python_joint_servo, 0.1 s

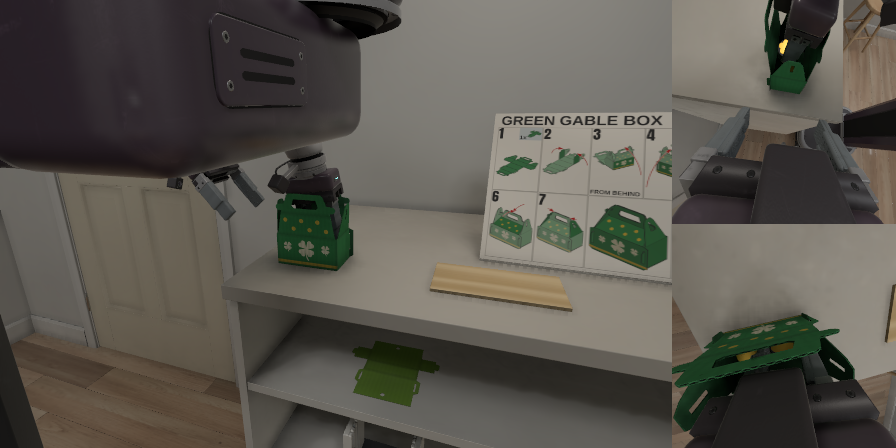R joints -27 71 -6 105 123 -13 -96, 431 -47 52, 11 -15 -98, -2 -99 15, 42. L joints 13 60 18 92 -114 -45 14, 430 128 99, -1 -67 -74, -100 1 1, 94. Torso joints 847. Base. Camera -196 -304 290, 89 33 -30, 34 -94 -2
right.servo_j([-0.472, 1.244, -0.097, 1.838, 2.148, -0.227, -1.679])
right.gripper.move(0.042)
left.servo_j([0.234, 1.049, 0.319, 1.603, -1.989, -0.791, 0.240])
left.gripper.move(0.094)
torso.move(0.847)
base.move(0.000, 0.000, 0.000)

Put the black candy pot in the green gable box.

right.servo_j([-0.471, 1.259, -0.086, 1.819, 2.103, -0.219, -1.636])
right.gripper.move(0.039)
left.servo_j([0.234, 1.050, 0.318, 1.602, -1.990, -0.792, 0.242])
